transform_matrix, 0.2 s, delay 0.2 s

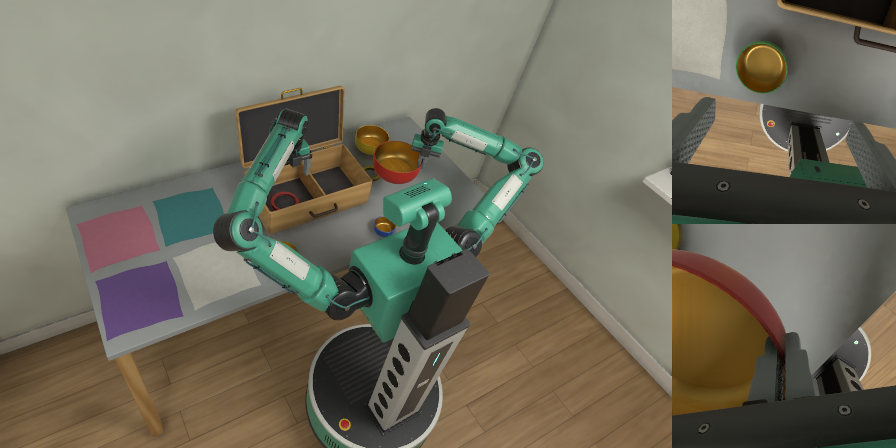R 437 -340 1029, 1 1 -100, -71 -71 -1, 4. L 448 225 1175, 0 0 -100, 0 -100 0, 110. Base. Camera -589 790 2293, 53 -40 -75, -50 -86 11
right matrix: 0.707 -0.707 0.012 0.437 -0.707 -0.707 0.007 -0.340 0.003 -0.014 -1.000 1.029; gripper: 0.004
left matrix: 1.000 0.001 -0.003 0.448 0.001 -1.000 0.001 0.225 -0.003 -0.001 -1.000 1.175; gripper: 0.110
base: 0.000 0.000 0.000

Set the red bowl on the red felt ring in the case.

right matrix: 0.713 -0.701 0.029 0.463 -0.702 -0.712 0.030 -0.273 0.000 -0.042 -0.999 1.032; gripper: 0.000
left matrix: 1.000 0.001 -0.001 0.447 0.001 -1.000 -0.001 0.225 -0.001 0.001 -1.000 1.175
